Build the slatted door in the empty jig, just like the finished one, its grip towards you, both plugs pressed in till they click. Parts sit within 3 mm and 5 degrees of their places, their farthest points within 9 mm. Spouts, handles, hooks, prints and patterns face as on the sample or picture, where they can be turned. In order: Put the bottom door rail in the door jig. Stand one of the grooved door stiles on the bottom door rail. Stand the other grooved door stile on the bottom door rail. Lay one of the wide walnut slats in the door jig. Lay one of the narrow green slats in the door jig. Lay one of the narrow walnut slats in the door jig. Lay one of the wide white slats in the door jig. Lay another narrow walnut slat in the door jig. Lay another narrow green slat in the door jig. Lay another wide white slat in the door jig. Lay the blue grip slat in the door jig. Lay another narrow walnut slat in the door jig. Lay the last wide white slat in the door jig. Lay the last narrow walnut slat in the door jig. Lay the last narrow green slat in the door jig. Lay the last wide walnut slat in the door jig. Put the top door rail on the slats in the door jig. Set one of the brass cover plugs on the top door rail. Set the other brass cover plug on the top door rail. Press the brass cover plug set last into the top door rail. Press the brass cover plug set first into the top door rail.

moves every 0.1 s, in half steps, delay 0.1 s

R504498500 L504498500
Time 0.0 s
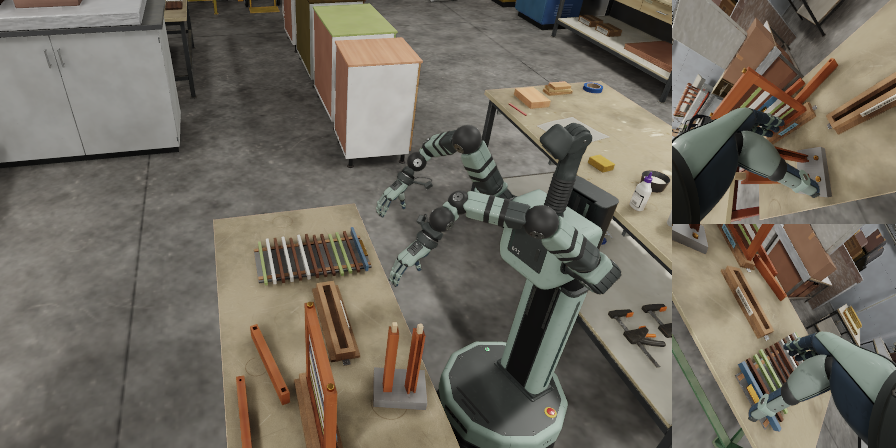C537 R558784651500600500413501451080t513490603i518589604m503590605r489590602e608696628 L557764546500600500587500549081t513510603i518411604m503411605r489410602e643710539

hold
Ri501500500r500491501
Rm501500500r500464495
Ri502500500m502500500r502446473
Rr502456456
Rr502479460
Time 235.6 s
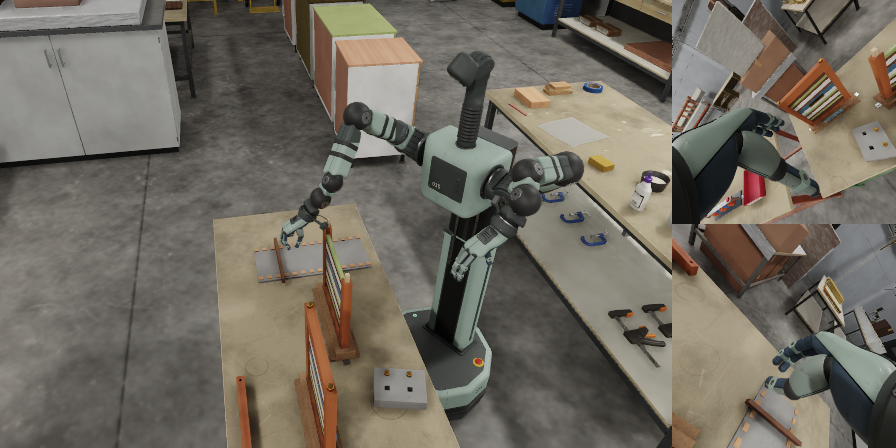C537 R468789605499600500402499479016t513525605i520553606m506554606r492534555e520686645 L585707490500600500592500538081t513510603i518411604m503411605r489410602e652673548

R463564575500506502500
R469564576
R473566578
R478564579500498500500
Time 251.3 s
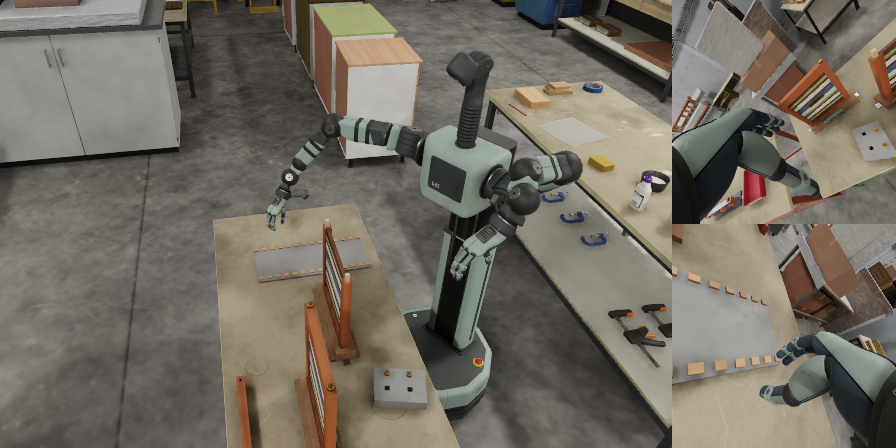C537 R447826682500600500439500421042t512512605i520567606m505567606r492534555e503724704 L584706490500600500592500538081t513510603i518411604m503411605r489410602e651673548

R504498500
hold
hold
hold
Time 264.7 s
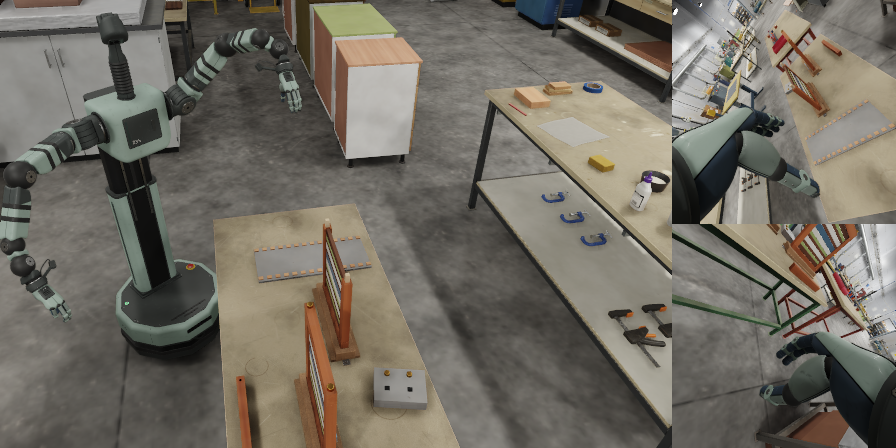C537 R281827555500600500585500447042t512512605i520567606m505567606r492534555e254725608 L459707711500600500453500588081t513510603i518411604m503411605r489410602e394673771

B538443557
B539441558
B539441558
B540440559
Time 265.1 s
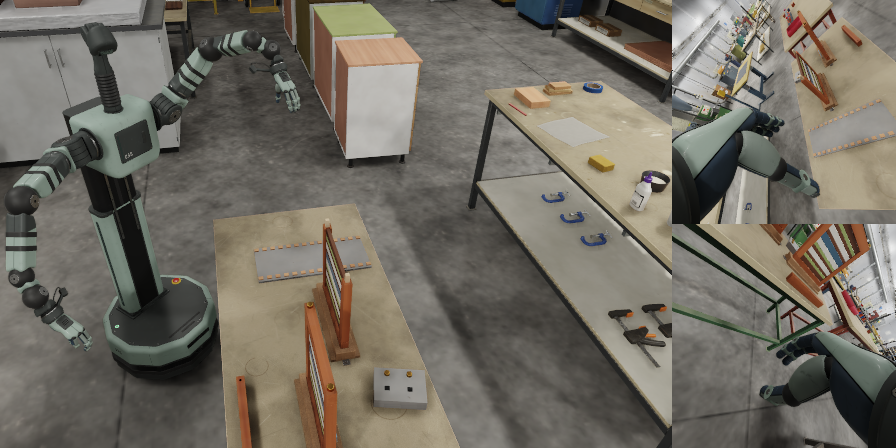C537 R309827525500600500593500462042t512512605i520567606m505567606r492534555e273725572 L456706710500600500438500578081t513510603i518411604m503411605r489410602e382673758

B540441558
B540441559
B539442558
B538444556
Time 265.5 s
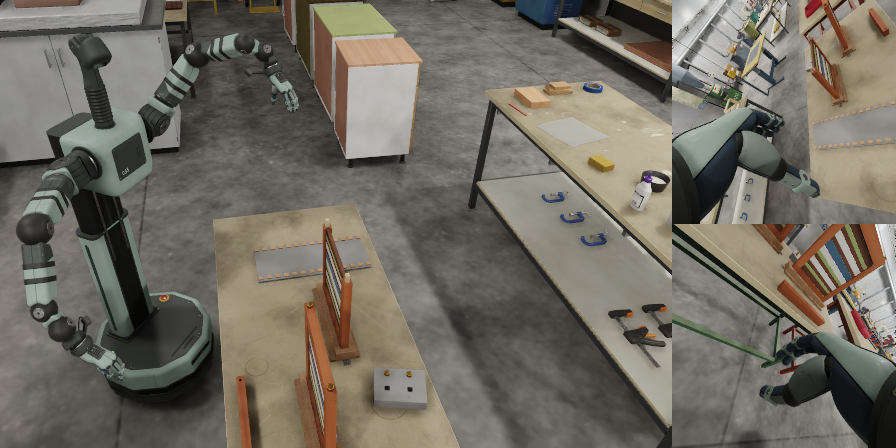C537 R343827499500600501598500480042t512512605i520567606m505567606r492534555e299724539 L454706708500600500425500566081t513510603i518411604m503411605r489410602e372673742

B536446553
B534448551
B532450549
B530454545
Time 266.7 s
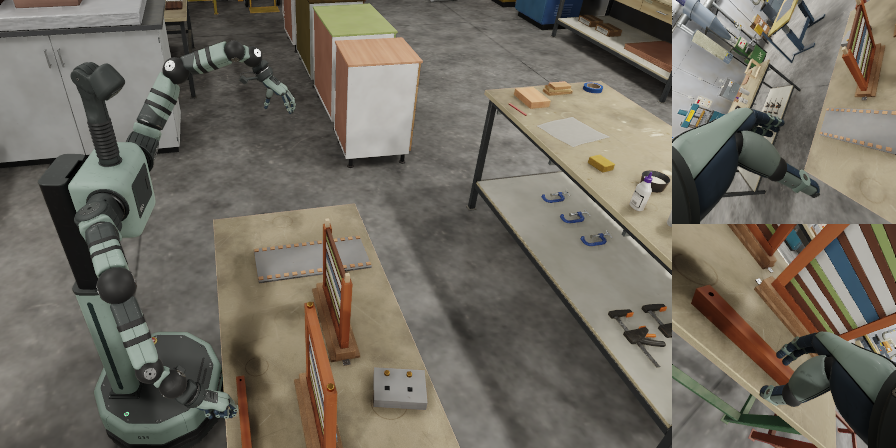C537 R424827468500600501598500517042t512512605i520567606m505567606r492534555e370724488 L451706702500600500406500533081t513510603i518411604m503411605r489410602e362673704

B504494505
hold
hold
hold
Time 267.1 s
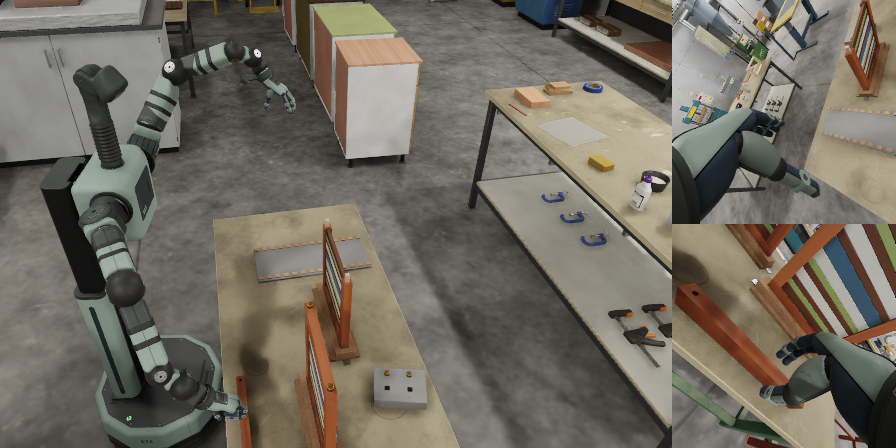C537 R431827467500600501598500520042t512512605i520567606m505567606r492534555e375724486 L451707702500600500405500531081t513510603i518411604m503411605r489410602e362673701

hold
hold
R512502515500498500500
R524506527500496502500
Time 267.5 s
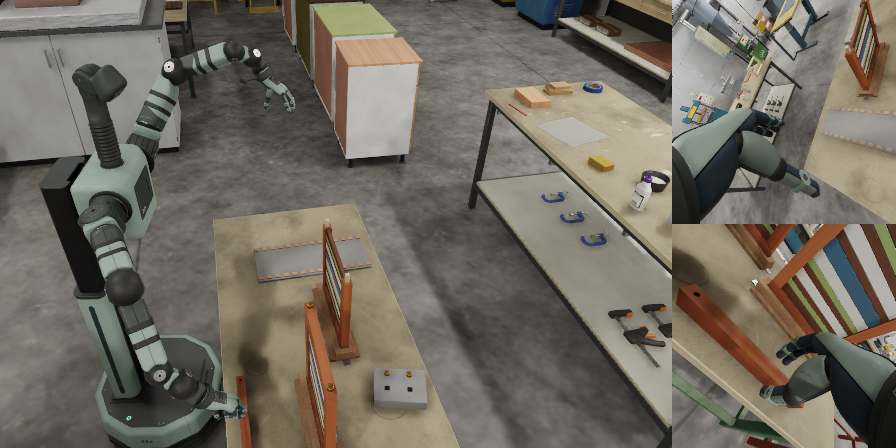C537 R431827467500600500598500520042t512512605i520567606m505567606r492534555e374724486 L451707702500600500405500531081t513510603i518411604m503411605r489410602e362673701

R530518535500496502500
R530532535500496502500
R519536524
R505530509
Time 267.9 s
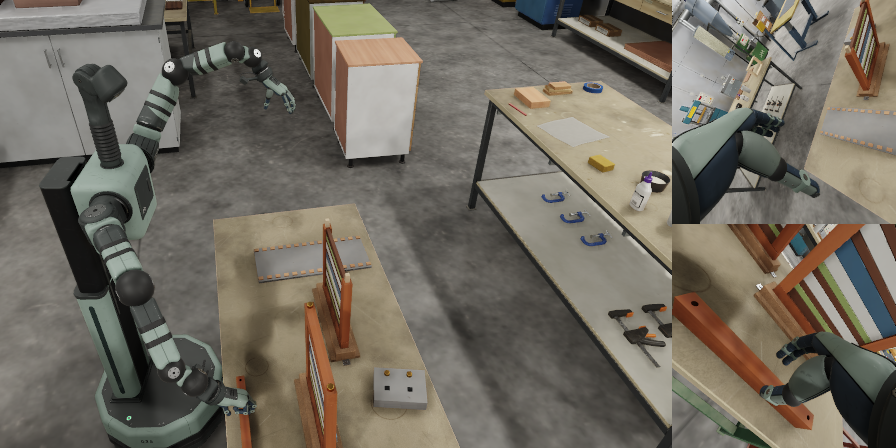C537 R437831474498600501597501523042t512512605i520567606m505567606r492534555e380728490 L451707702500600500405500531081t513510603i518411604m503411605r489410602e362673701

R498514502
R496502500
hold
hold
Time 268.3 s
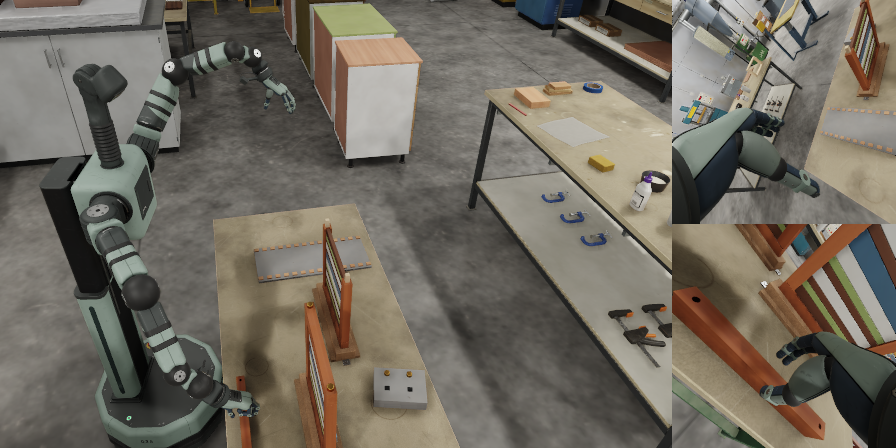C537 R437836475498600501597502523042t512512605i520567606m505567606r492534555e381733491 L451706702500600500405500531081t513510603i518411604m503411605r489410602e362673701

hold
hold
hold
hold
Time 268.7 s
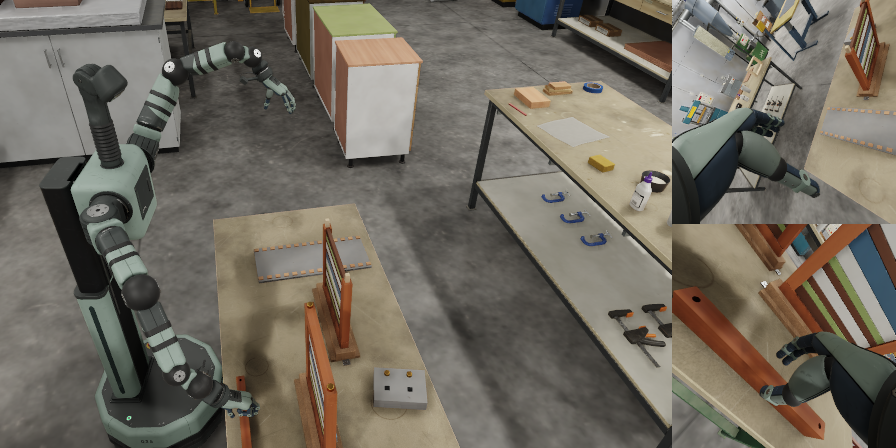C537 R437836475498600501597502523042t512512605i520567606m505567606r492534555e381733491 L451707702500600500405500531081t513510603i518411604m503411605r489410602e362673701

R502506502
R504516500
R502522500498500500500
R500522502
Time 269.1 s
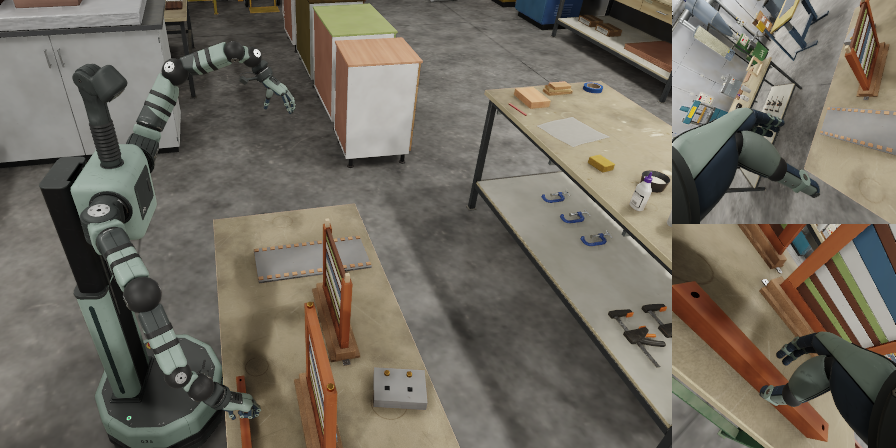C537 R438839475498600501597502523042t512512605i520567606m505567606r492534555e381735491 L451707702500600500405500531081t513510603i518411604m503411605r489410602e362673701

R498520502
R498518500
R498510502
R498502502
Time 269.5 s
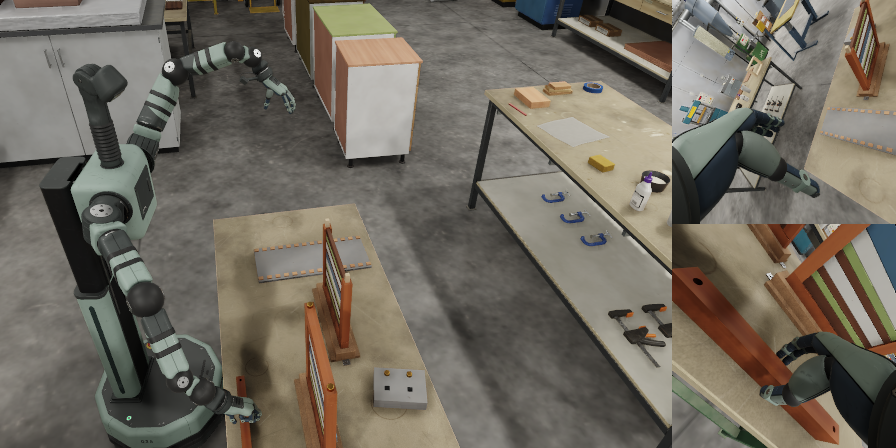C537 R438843475498600500597502523042t512512605i520567606m505567606r492534555e382741493 L451707702500600500405500531081t513510603i518411604m503411605r489410602e362673701

hold
Rt500502500i499498500m500497500
Rt500505500i499494500m500494500
Rt500505500
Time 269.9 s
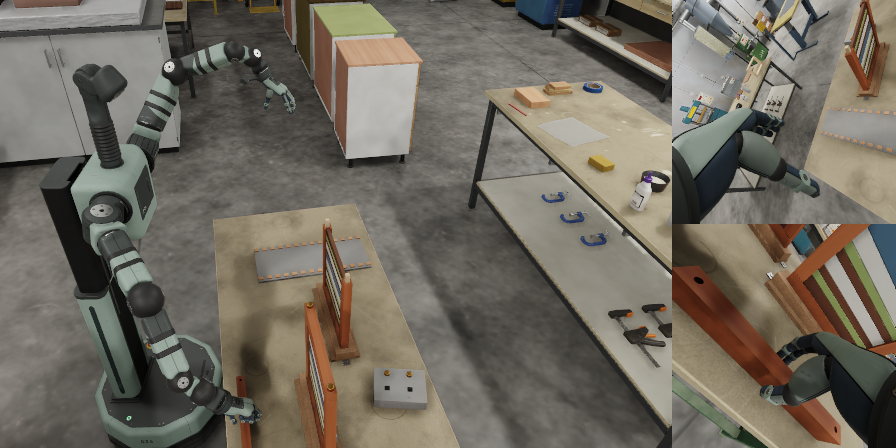C537 R438844475498600500597502523040t512513605i520566606m505566606r492534555e382742493 L451707702500600500405500531081t513510603i518411604m503411605r489410602e362673701

Rt500505500i500494500m500494500
Rt500505500i500493500m500494500
Rt500505500i500493500m500494500
Rt500505500i500493500m500494500
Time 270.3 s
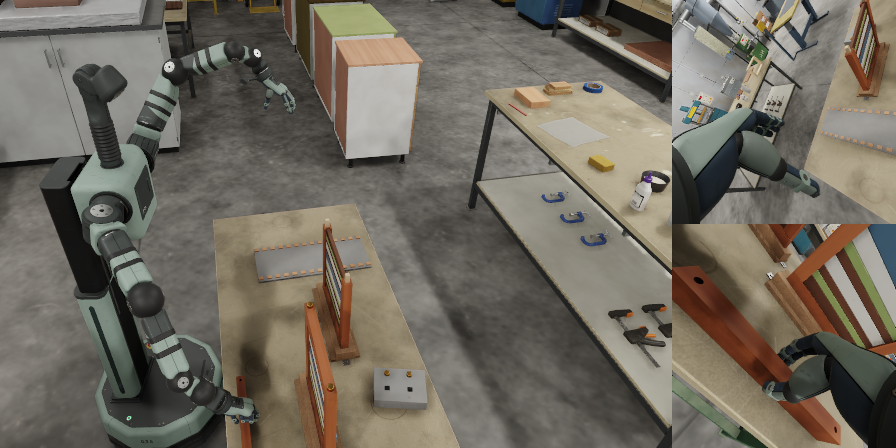C537 R438844475498600500597502523027t512519605i520558606m505558606r492534555e382742493 L451707702500600500405500531081t513510603i518411604m503411605r489410602e362673701

Rt500505499i500498499m500499499
Ri500496499m500497499
Rt501511497i499494498m500495498r500500498
Rt501516496i499490498m500491497
Ri499491497r500500497
Rt502517495i499490497
Ri499491497m499492497r500500498
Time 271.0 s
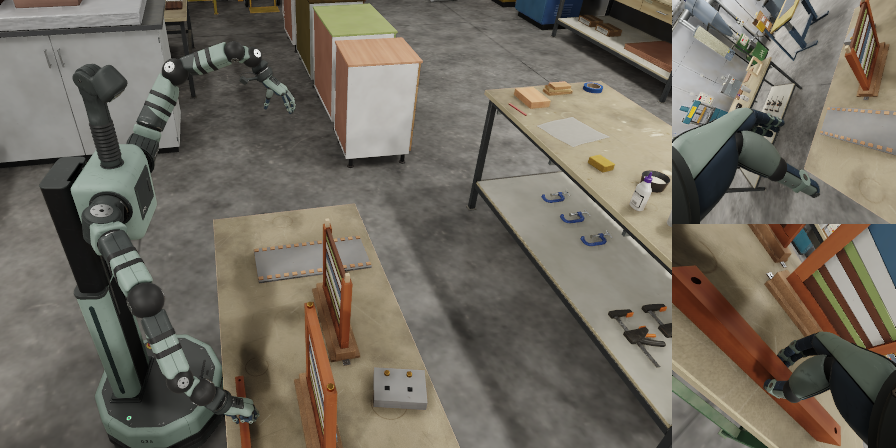C537 R438844475498600500597502523021t512521604i520555606m506555606r492534553e382742493 L451707702500600500405500531081t513510603i518411604m503411605r489410602e362673701

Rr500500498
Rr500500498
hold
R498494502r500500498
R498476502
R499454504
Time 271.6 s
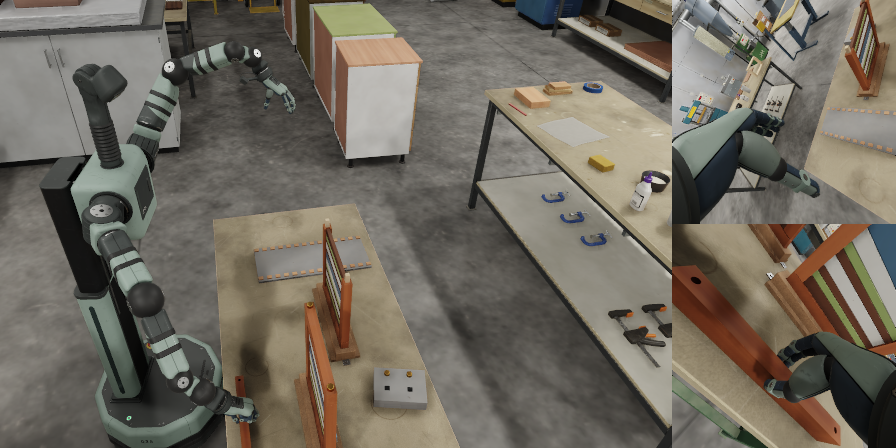C537 R438843475498600500597502523021t513521604i520554606m505555605r492534549e382741493 L451707702500600500405500531081t513510603i518411604m503411605r489410602e362673701

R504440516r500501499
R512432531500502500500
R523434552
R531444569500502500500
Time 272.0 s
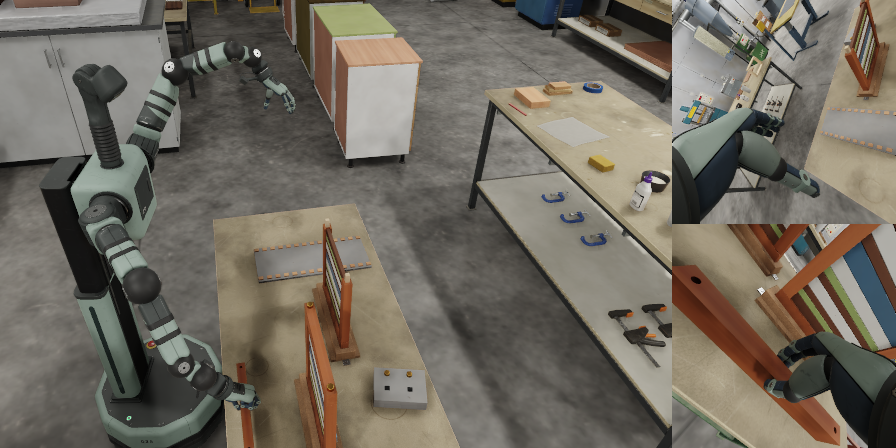C537 R440830479498600500597502522021t513521604i520554606m505555605r492535548e383727491 L451706702500600500405500531081t513510603i518411604m503411605r489410602e362673701

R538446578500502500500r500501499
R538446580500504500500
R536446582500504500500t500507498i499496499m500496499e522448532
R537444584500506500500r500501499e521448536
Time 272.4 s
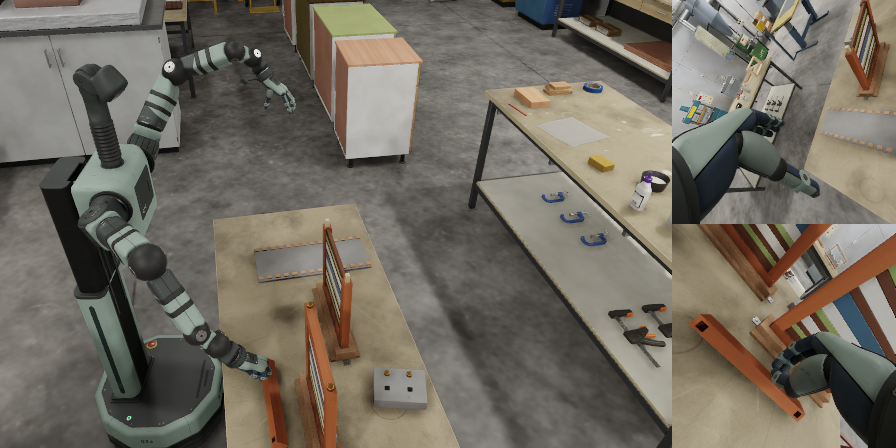C537 R448818496498600500598502520000t514536600i519546603m505547603r492536547e387713497 L451707702500600500405500531081t513510603i518411604m503411605r489410602e362673701

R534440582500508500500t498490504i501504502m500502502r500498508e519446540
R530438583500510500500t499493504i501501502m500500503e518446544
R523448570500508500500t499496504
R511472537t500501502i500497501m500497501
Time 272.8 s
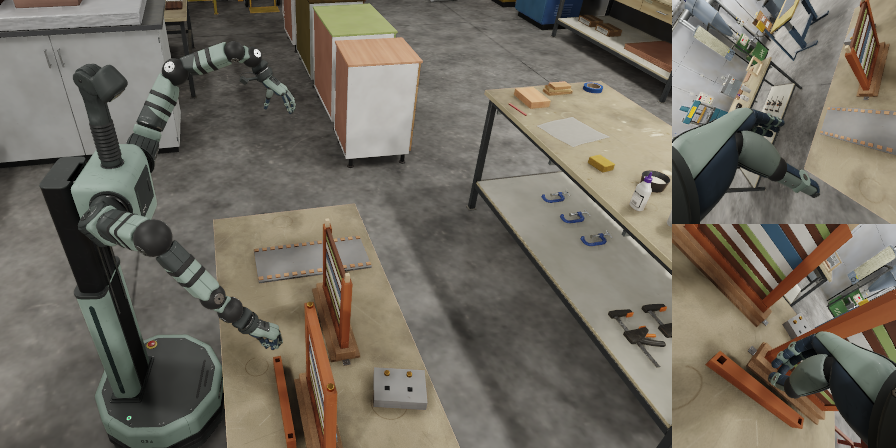C537 R455806514498600499599502514005t513530604i520548605m505547605r492534554e391700505 L451707702500600500405500531081t513510603i518411604m503411605r489410602e362673701

Rt500504500i500495500m500495500
Rt500506500i500495500
R499498492t500503500i500498500m500500499
R505496475500498500500t500495501i501506501m501508501
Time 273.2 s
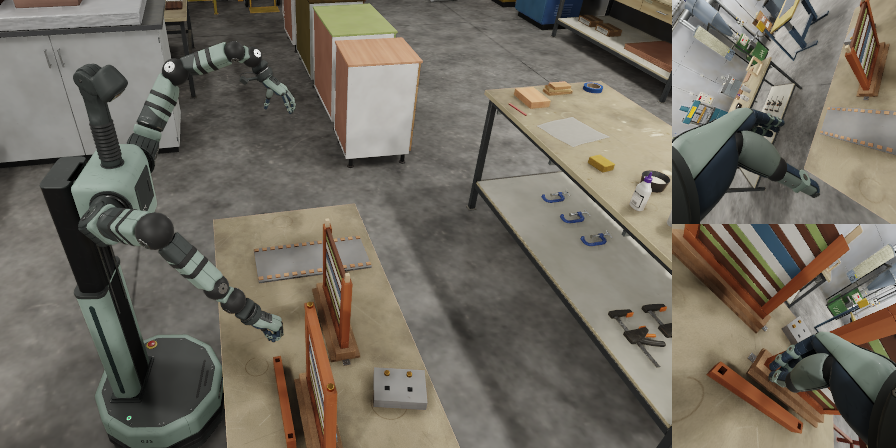C537 R456804516498600499599502513000t513534605i520544606m505543606r492534555e391697508 L451707702500600500405500531081t513510603i518411604m503411605r489410602e362673701

R512494454500496498500t500484501i501517501m501518501
R517492429500494498500t500478499i501521500m500522500
R523488410502492498500t500482499i499518499m500517499
R526488402502492498500
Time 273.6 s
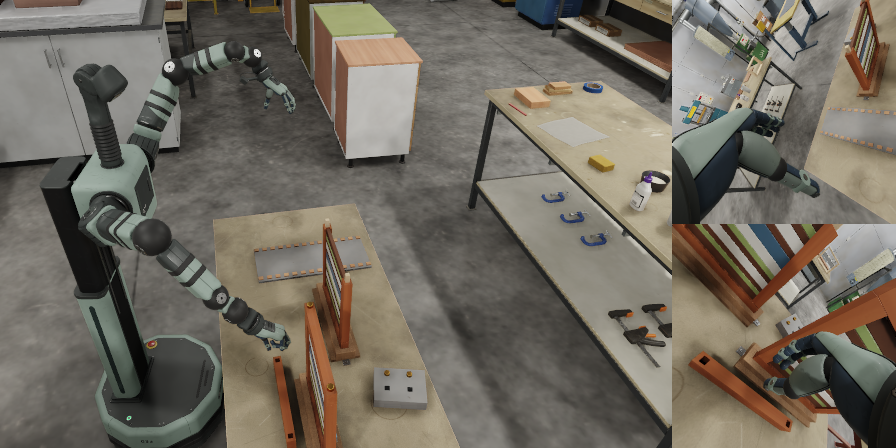C537 R459803507499600499599501516023t513522606i521557607m506558606r492534555e390700505 L451707703500600500405500531081t513510603i518411604m503411605r489410602e362673701

R523490410500494498500
R516490434500494500500
R511492458
R504494481
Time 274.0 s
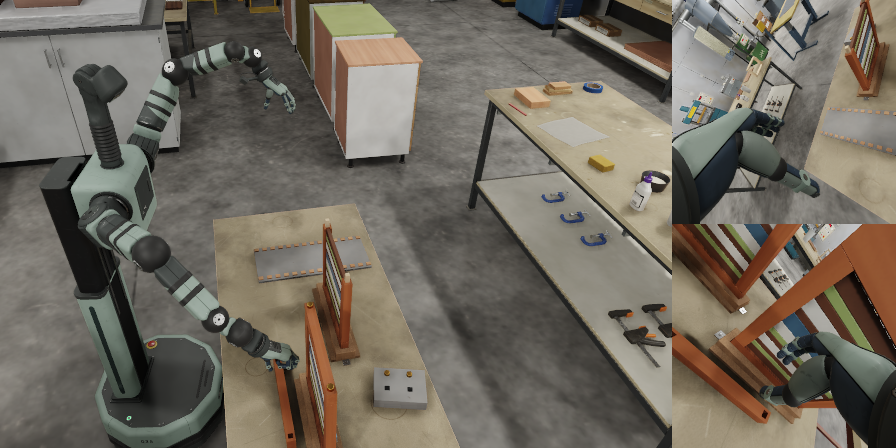C537 R466801487499600500598501522043t512511605i520567605m506568605r492534555e390709500 L451707702500600500405500531081t513510603i518411604m503411605r489410602e362673701

R500496496500500498500
hold
hold
R496500502 L498500500
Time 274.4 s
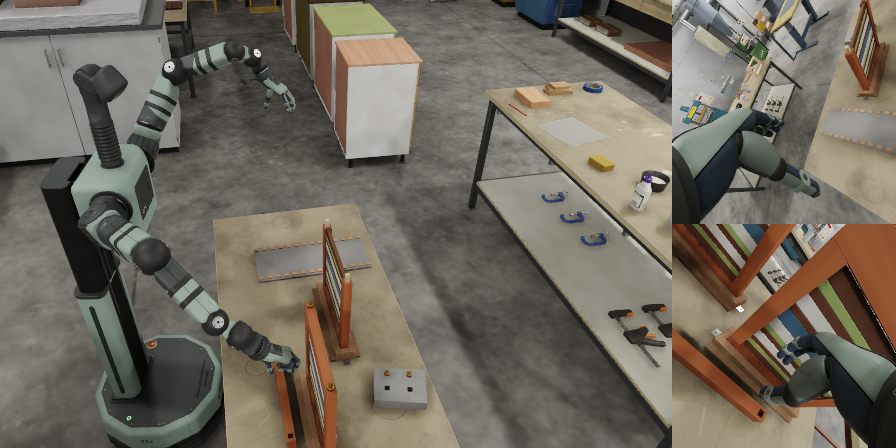C537 R466801486500600501598500522043t512511605i520567605m506568605r492534555e390711500 L451707702500600500405500531081t513510603i518411604m503411605r489410602e362673701

R498508502e502512500 L498510500e506510497
R498522500e502528500 L496524500e506526497
R496536500e502542502 L496538502e504540500
R498548502e504550501 L498548500e504546501
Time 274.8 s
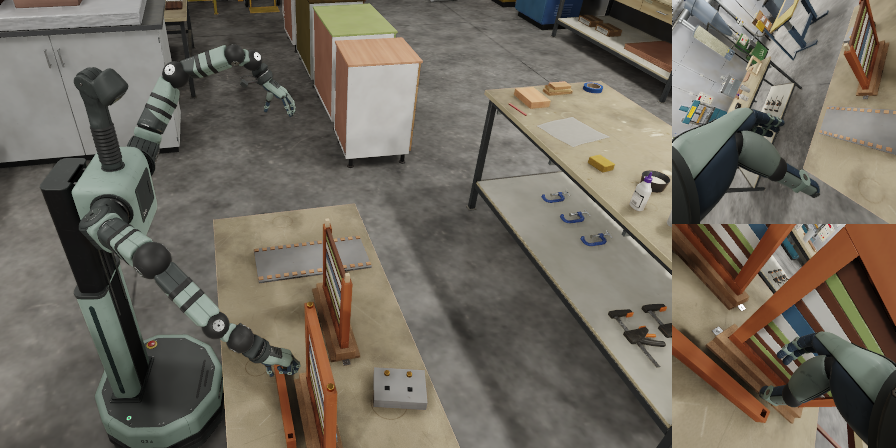C537 R466805486500600500598500522043t512511605i520567605m506568605r492534555e389714499 L451711702500600500405500531081t513510603i518411604m503411605r489410602e362676702

R498550502e504552501 L498550500e502546504
R498540500e502546502 L496542500e504542500
R498536500e502544502 L496538500e504542498
R496536500e502544502 L496538500e505540495
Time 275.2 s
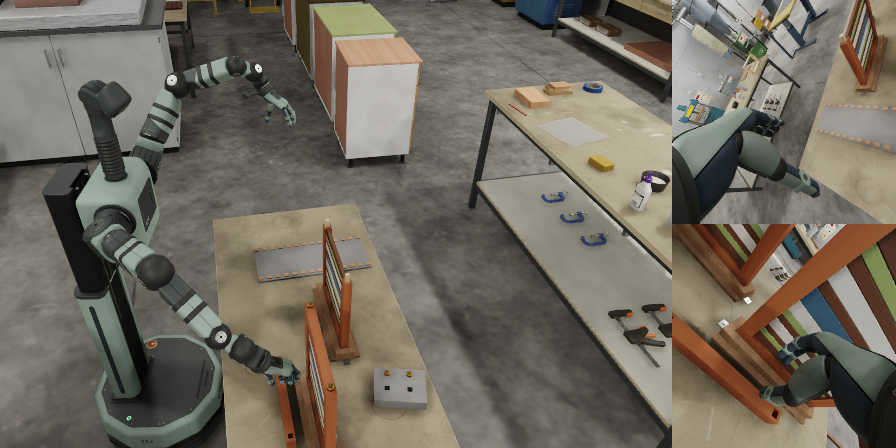C537 R467815486500600500598500522043t512511605i520567605m506568605r492534555e390724499 L451721702500600500405500531081t513510603i518411604m503411605r489410602e362686702

R496540500e502546502 L496540500e506542497
R498538502e502544502 L498538500e506542497
R498530502e500538502 L498532502e507538491
R498516500e500524502 L498518500e509526489
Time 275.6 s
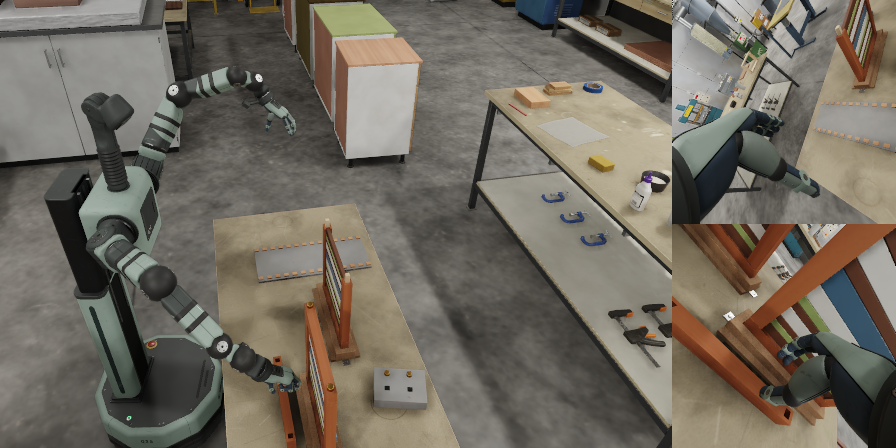C537 R466824486500600501598500522043t512511605i520567605m506568605r492534555e390733499 L451730702500600500405500531081t513510603i518411604m503411605r489410602e362695702

R498502500 L496502500
hold
hold
hold
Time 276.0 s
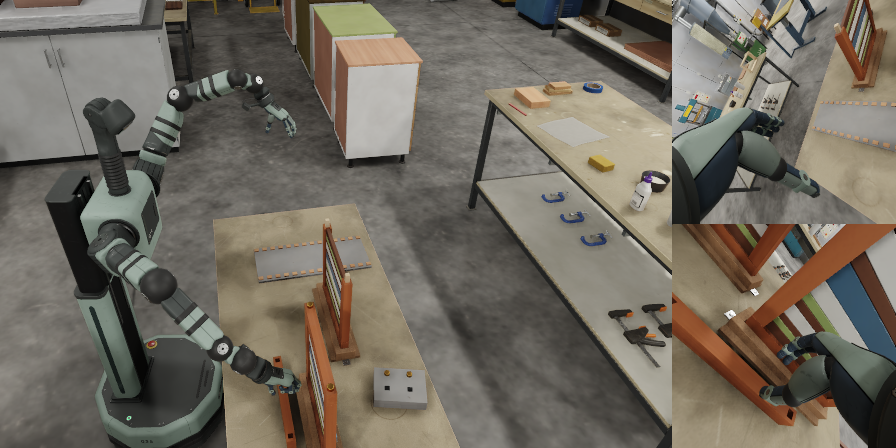C537 R466825486500600501598500522043t512511605i520567605m506568605r492534555e389735499 L451731702500600500405500531081t513510603i518411604m503411605r489410602e362698701

R498500502
R499508510498498502500
R498518518
R498530514500498502500
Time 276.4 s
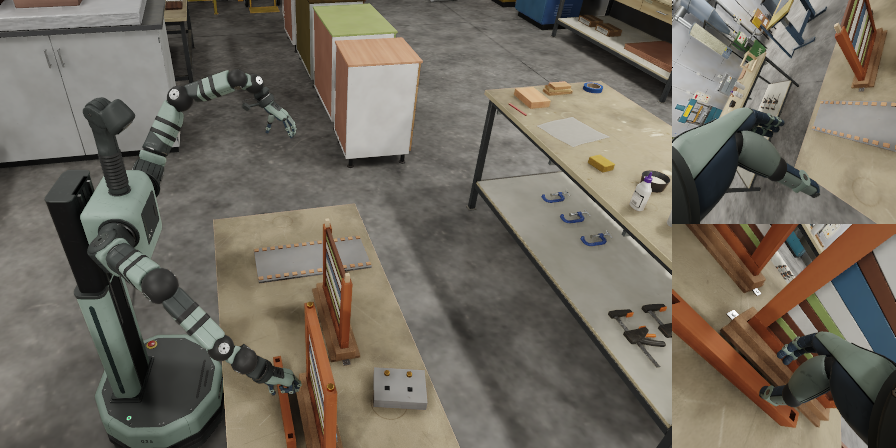C537 R466827487499600500597501523043t512511605i520567605m506568605r492534555e390736500 L451731702500600500405500531081t513510603i518411604m503411605r489410602e362698701

R497538508
R498532502
R498522500
R498510500
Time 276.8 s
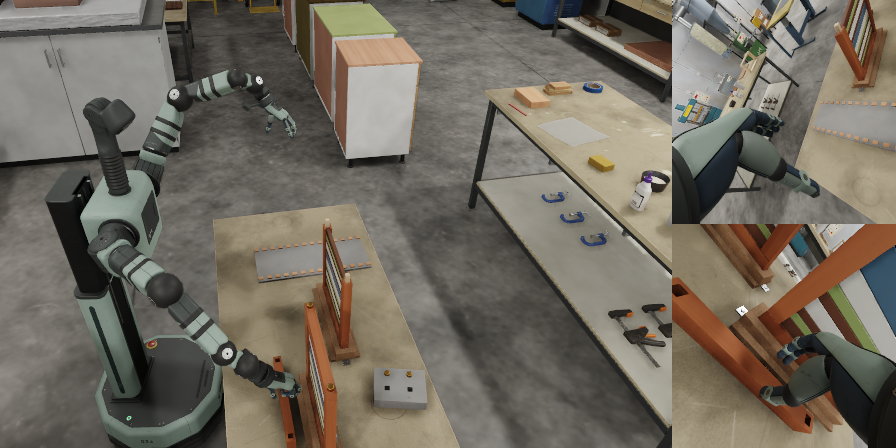C537 R466834489498600500597502523043t512511605i520567605m506568605r492534555e392741501 L451731702500600500405500531081t513510603i518411604m503411605r489410602e362698701

R496502500
hold
hold
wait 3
R498508500498500498500
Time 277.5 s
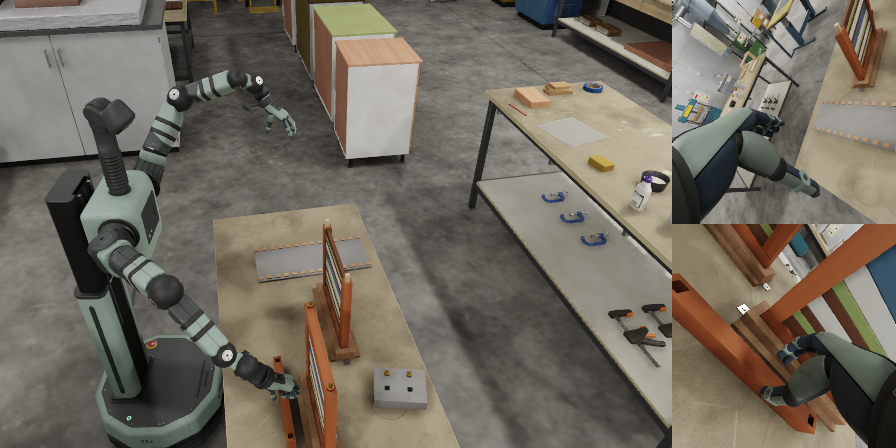C537 R466835489498600500597502523043t512511605i520567605m506568605r492534555e392742501 L451731702500600500405500531081t513510603i518411604m503411605r489410602e362698701

R496516500
R496520500500500498500
R498520500
R498520502
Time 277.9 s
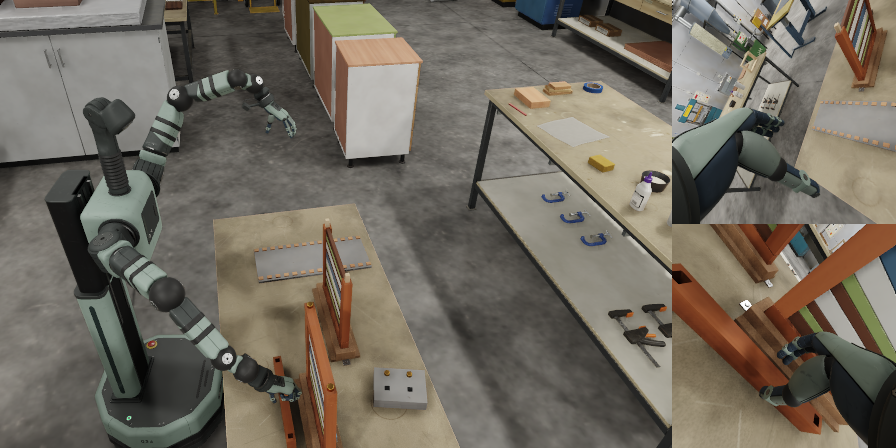C537 R466838489499600500597501523043t512511605i520567605m506568605r492534555e393745501 L451731702500600500405500531081t513510603i518411604m503411605r489410602e362698701

R498518502500500498500
R498516500
R498514500
R498508502
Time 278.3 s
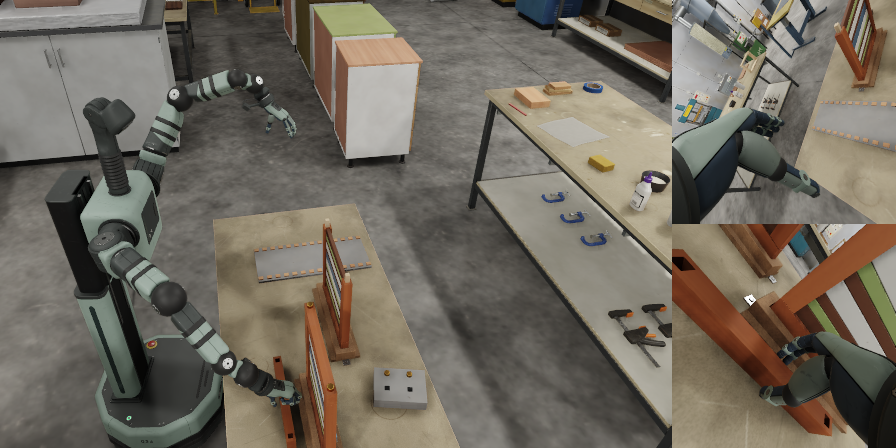C537 R466843489500600500597500523043t512511605i520567605m506568605r492534555e393749501 L451731702500600500405500531081t513510603i518411604m503411605r489410602e362698701

hold
hold
Rt500503500i500498500m500498500
Rt500506500i500495500m500495500
Rt500506500
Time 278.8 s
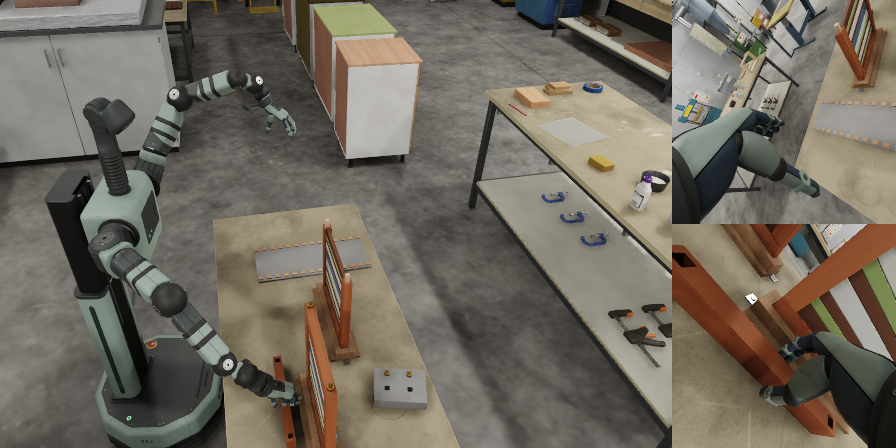C537 R466844489500600500597500523041t512513605i520567605m506567605r492534555e393750501 L451731702500600500405500531081t513510603i518411604m503411605r489410602e362698701

Rt500505500i500495500m500495500
Rt500505500i500494500m500495500
Rt500504500m500495500
Rt500504500i500494500m500495500
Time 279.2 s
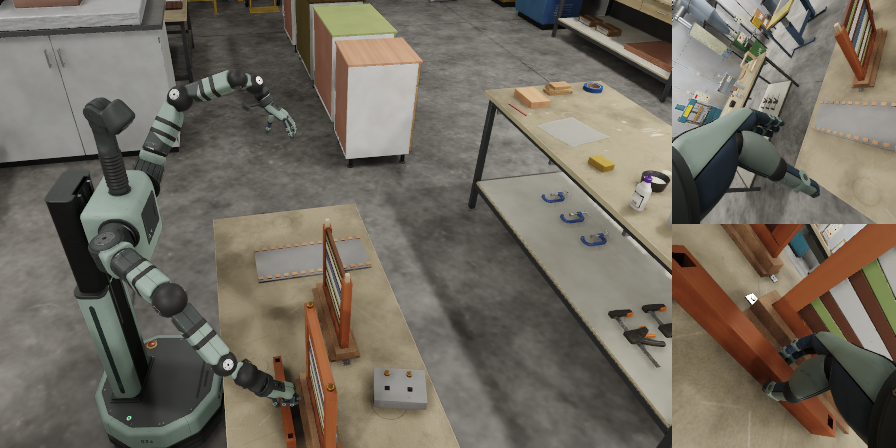C537 R466844489500600500597500523030t513518605i520561606m506561605r492534555e393750501 L451731702500600500405500531081t513510603i518411604m503411605r489410602e362698701

Rt500505500i500494500m500495500
R498498500t500505500i500499500m500495500
Rt500507498i500496499m500497499
Rt502521493i499490496m499492496r500500498
Rt504532486i498483494m499486493
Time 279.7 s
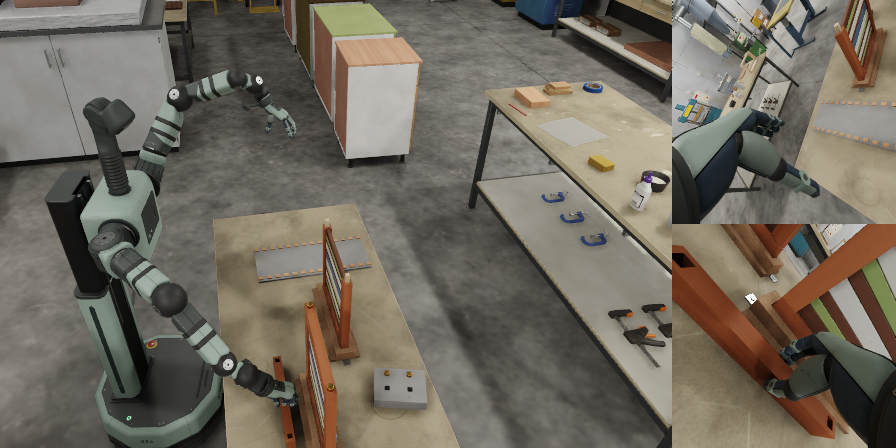C537 R466844489500600500597500523022t513522605i520556606m506557606r492534555e393750501 L451731702500600500405500531081t513510603i518411604m503411605r489410602e362698701

Rt504534483i498482493m499484492r500500497
Rt504534483i497481493m499483492
Rt504534484r500500498
Rr500500498
Rr500500498
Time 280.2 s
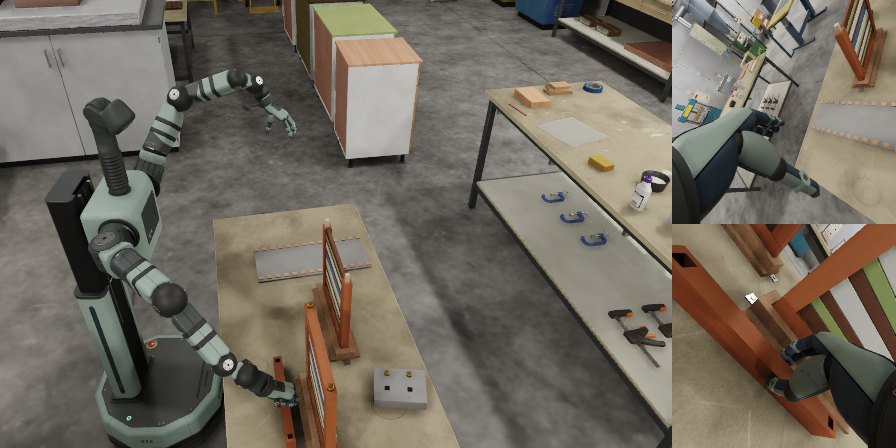C537 R466845489500600500597500523020t512523604i519556605m505556605r492534552e393750501 L451731702500600500405500531081t513510603i518411604m503411605r489410602e362698701

R498494500
R496474502r500500498
R497452504
R490440517505504505500
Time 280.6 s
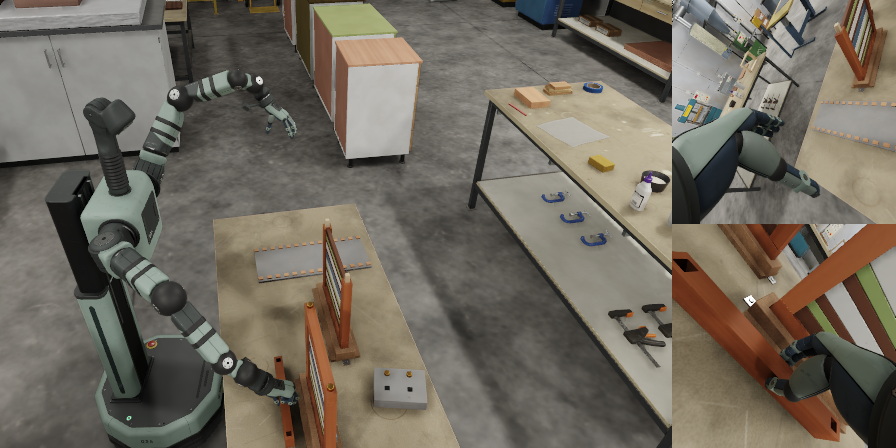C537 R466843489500600500597500523020t512523604i518556605m504556605r492534550e393748501 L451731702500600500405500531081t513510603i518411604m503411605r489410602e362698701

R482438534507510511500m500484493r500501499
R476452551510516517500
R469468562513520523500
R466476569515522524500
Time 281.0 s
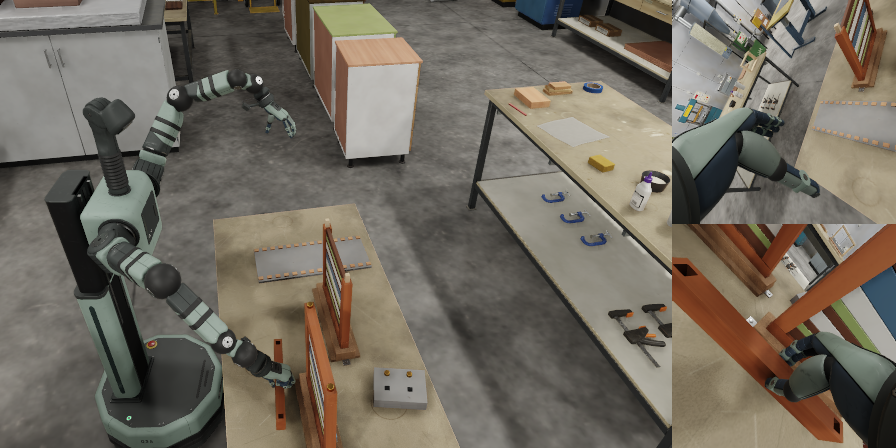C537 R461830497490599506599509514020t512523604i518556605m504556605r492535548e391734502 L451731702500600500405500531081t513510603i518411604m503411605r489410602e362698701

R466476571515522526500t504534484r500501499
R466476571515522526500
R466476571517522524500
R464476571517522524500
